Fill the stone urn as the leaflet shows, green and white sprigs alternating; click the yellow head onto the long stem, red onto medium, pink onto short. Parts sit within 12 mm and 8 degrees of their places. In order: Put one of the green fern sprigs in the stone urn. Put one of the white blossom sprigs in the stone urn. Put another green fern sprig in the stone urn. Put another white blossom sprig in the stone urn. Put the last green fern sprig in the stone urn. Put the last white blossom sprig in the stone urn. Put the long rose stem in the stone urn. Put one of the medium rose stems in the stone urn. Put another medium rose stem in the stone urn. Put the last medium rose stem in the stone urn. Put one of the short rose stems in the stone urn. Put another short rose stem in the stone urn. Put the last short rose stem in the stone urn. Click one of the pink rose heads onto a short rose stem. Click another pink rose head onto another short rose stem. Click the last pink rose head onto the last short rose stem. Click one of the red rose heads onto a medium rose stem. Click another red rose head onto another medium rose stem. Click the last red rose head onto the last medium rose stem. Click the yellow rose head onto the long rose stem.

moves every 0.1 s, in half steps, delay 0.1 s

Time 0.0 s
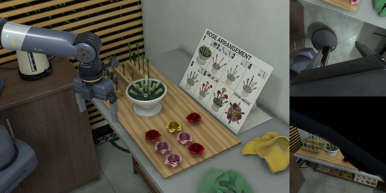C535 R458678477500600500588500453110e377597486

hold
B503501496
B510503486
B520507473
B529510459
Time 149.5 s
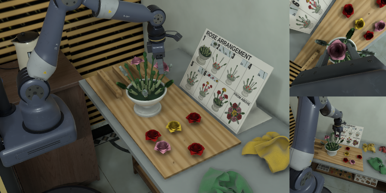C535 R508703580508600499498499400060e432607554

R496510498
R494510500
R492514499
R492518499
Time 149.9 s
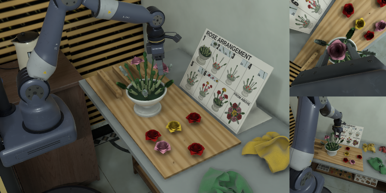C535 R508704580508600499498499400060e432607554

R500500500500500500500
R500498498500500502500
hold
hold
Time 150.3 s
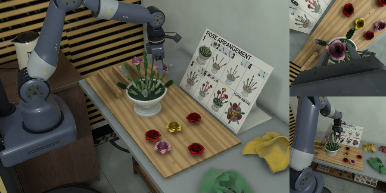C535 R508704580508600499498499400060e432607554

hold
hold
R500498500500500500510
R500496500500500500507
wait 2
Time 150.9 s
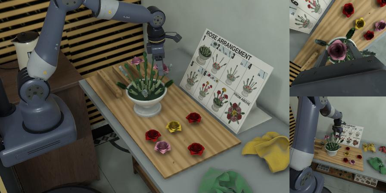C535 R508704580508600498498499400068e432608554

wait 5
R498500496
hold
hold
hold
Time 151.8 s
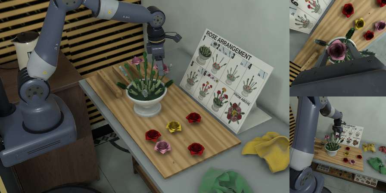C535 R508704580508600499498499400067e432607554

R508472499500500500509
R520442497500498500500
R529424490502492498500
R536422479504484496500
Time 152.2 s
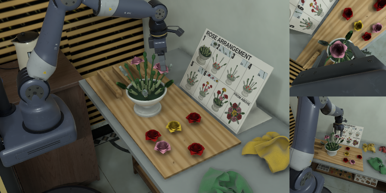C535 R510698580508600499499499400076e432607554

R539434455504474494500
R539460433505468492500
R528496422507466492500
R514522421507466492500
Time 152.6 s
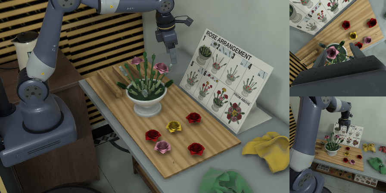C535 R520685569512599505520502402076e432606549

R504538422507464492500
R497542430507464492500
R493544433507464492500
R491544435505464490500
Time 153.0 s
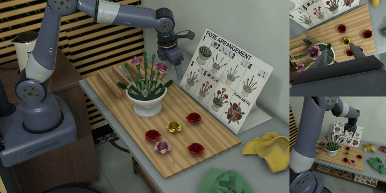C535 R521692554515598513543506410076e432606541

R487542437505464490500
R484542441507464492500
R482544441507464492500
R480544438507464492500
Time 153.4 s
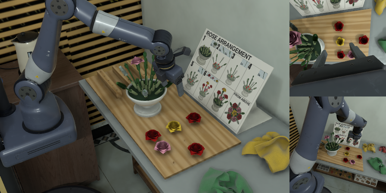C535 R518703539516596524569506428076e433606534

R478544438505464492500
R475550438505464492500
R472556442507464492500
R472564444507464492500
